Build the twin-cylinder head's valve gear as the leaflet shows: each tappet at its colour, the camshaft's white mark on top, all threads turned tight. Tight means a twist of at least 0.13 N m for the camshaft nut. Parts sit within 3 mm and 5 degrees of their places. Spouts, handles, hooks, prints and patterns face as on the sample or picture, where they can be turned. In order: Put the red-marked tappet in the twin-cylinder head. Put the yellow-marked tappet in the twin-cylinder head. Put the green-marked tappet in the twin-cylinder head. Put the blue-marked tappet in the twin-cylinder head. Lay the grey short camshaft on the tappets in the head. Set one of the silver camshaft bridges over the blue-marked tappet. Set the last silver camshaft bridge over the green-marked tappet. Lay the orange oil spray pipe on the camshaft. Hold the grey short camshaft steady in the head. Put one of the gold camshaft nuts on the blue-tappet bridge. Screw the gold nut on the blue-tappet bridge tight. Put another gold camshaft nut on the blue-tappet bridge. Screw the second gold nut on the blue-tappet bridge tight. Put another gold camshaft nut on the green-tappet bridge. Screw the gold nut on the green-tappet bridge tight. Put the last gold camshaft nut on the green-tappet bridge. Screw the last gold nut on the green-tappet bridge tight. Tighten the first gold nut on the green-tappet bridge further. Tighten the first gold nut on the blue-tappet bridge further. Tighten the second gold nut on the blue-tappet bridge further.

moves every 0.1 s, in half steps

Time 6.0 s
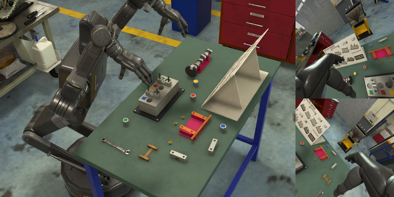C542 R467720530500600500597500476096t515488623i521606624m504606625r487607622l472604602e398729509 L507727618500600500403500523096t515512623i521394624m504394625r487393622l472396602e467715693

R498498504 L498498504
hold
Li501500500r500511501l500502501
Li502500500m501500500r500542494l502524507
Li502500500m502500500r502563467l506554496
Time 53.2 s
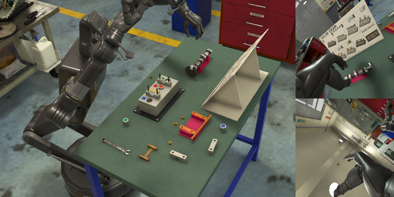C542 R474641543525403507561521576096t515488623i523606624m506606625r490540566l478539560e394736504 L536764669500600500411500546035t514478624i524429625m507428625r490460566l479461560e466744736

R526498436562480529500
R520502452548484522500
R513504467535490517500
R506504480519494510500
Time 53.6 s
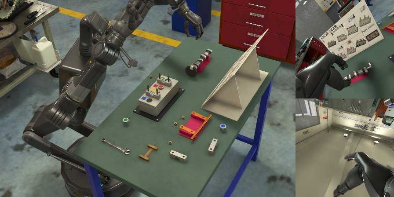C542 R480642532541411480551504586096t515488623i523606624m506606625r490540566l478539560e394737503 L536764669500600500411500546035t514478624i524429625m507428625r490460566l479461560e466744736

R501500494508498503500
hold
hold
hold
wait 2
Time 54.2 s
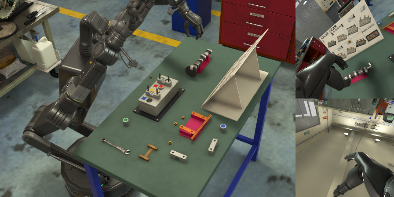C542 R480642532542412479550503586096t515488623i523606624m506606625r490540566l478539560e394737503 L536764669500600500411500546035t514478624i524429625m507428625r490460566l479461560e466744736

R494496501
R494496503
R494496503
hold
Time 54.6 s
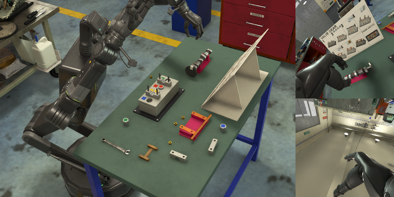C542 R479642532541411479550503586096t515488623i523606624m506606625r490540566l478539560e393737503 L536764669500600500411500546035t514478624i524429625m507428625r490460566l479461560e466744736

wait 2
R498498500
R500498498504500502500
R502502496510500505500
R506504495515498509500
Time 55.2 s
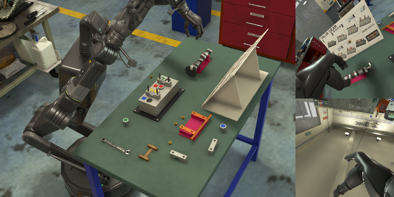C542 R480643531544414475550500587096t515488623i523606624m506606625r490540566l478539560e393737503 L536764669500600500411500546035t514478624i524429625m507428625r490460566l479461560e466744736

R511510491523498512500
R515514487529498515500
R519522486534498519500
R521530484538498521500
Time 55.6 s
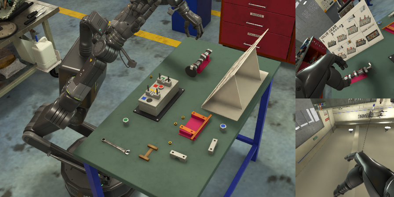C542 R485647527554427458549487586096t515488623i523606624m506606625r490540566l478539560e394736503 L536764669500600500411500546035t514478624i524429625m507428625r490460566l479461560e466744736

R521540484544500526500
R523550484550500528500
R521560486552502531500
R519574488553504533500
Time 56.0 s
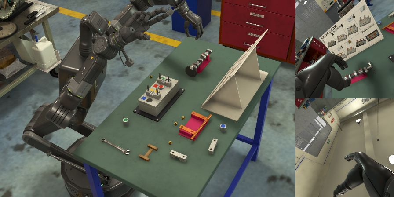C542 R491661523566460437555469577096t515488623i523606624m506606625r490540566l478539560e394736504 L536764669500600500411500546035t514478624i524429625m507428625r490460566l479461560e466744736

R511586491555506535500
R505596494557510537500
R500608496561512539500
R500624500573512540500
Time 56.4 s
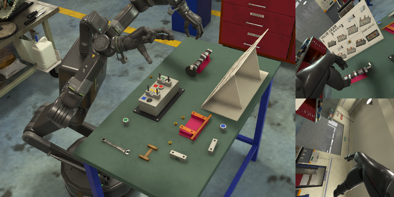C542 R492685521566510426570456557096t515488623i523606624m506606625r490540566l478539560e395736504 L536764669500600500411500546035t514478624i524429625m507428625r490460566l479461560e466744736

R504634504589512538500e512496503
R503632508595516534500e514494505
R497622514596520532500e516496505
R490610519590526530500e518498504
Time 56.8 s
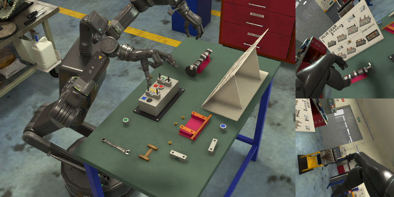C542 R492715524548570447586452514096t515488623i523606624m506606625r490540566l478539560e397736504 L536764669500600500411500546035t514478624i524429625m507428625r490460566l479461560e466744736

R482600523580532529500e516498503
R474590524572534528500e514498503
R472578524564536528500
R472564522554536527500
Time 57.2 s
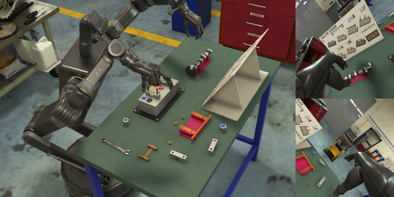C542 R486735531521596481592474471096t515488623i523606624m506606625r490540566l478539560e400736505 L536764669500600500411500546035t514478624i524429625m507428625r490460566l479461560e466744736

R476552520546534524500
R482538517541530518500
R491526513535528511500
R499518510528522506500
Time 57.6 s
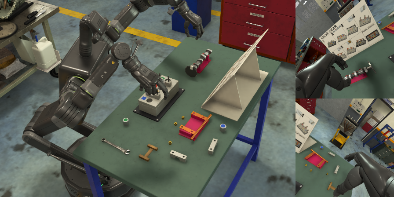C542 R483743535508599506585497448096t515488623i523606624m506606625r490540566l478539560e403736505 L536764669500600500411500546035t514478624i524429625m507428625r490460566l479461560e466744736

R501510508522516504500e504496504
R501506506516512501500
R500500504508508501500
hold
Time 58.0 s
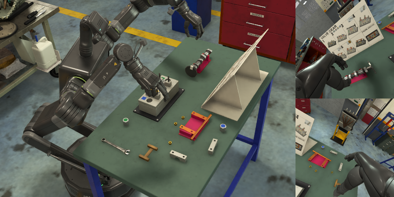C542 R484744536507599515581504441096t515488623i523606624m506606625r490540566l478539560e403736505 L536764669500600500411500546035t514478624i524429625m507428625r490460566l479461560e466744736

hold
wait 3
R500500498
hold
hold
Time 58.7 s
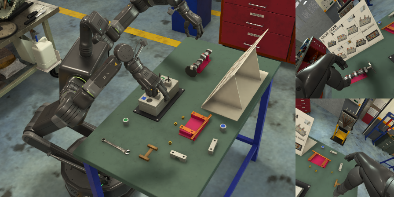C542 R484745536507599515581504441096t515488623i523606624m506606625r490540566l478539560e403736505 L536764669500600500411500546035t514478624i524429625m507428625r490460566l479461560e466744736

hold
R494504503500502500500t500503501i500494501m500497500
R487512509498508502500t500509501i500488501m500491500
R479526516494514503500t500512501i501486501m500488500
R470536523492520505500t500511500i501488500m500488500
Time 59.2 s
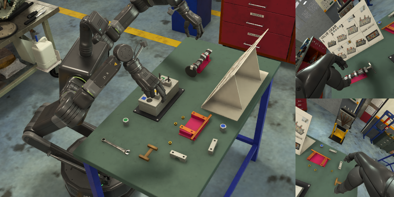C542 R482748538506599513578503437085t515496624i523594626m506598625r490540566l478539560e403736505 L536764669500600500411500546035t514478624i524429625m507428625r490460566l479461560e466744736

R461550531489526509500t500511500i500489500m500488500
R457556534489532511500t500513500i500489500m500488500
R457560534489534511500t500514500i500488500m500488500e513482513
R457560534491532511500t500512500i500495500m500488500e519480518
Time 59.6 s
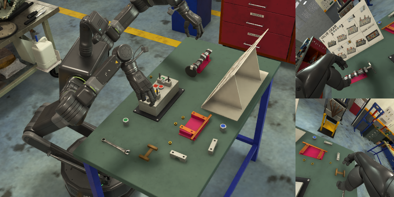C542 R473760544502600504562502421055t515511624i524580626m506583625r490540566l478539560e404734507 L536764669500600500411500546035t514478624i524429625m507428625r490460566l479461560e466744736

R457560534491532513500t500503500i500495500m500495500e525480518
R457562534491532513500t500502500m501496500e532480523
R457562534493532513500t500499500i500499500m500499500e534478527
R457560532495534514500t500508499i499496499m500495499r500500499l501501499e529468535
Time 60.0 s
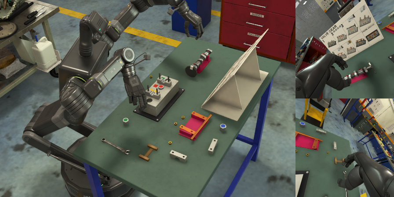C542 R464773551493600498542501409044t515516624i524575626m506576625r490540566l478539560e410730512 L536764669500600500411500546035t514478624i524429625m507428625r490460566l479461560e466744736

R457560532495534516500t500501500i500499500m500499500r499500500e531468537
R455560532495532516500t500506499i500497499m500497499r500500499e539478538
R457562532497532516500t500499500i500502500m500501500r500500501e537476541
R459560533497532514500e536476543
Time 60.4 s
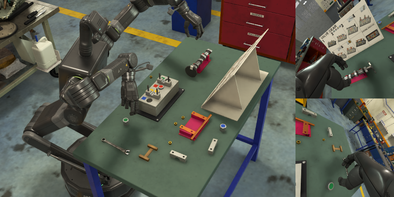C542 R455787558481598497519501402037t515521624i524573625m506573625r490540566l479540559e417724520 L536764669500600500411500546035t514478624i524429625m507428625r490460566l479461560e466744736

R459558531499532514500e539488538
R464554525499528512500
R472548518499522510500
R479540512499514508500
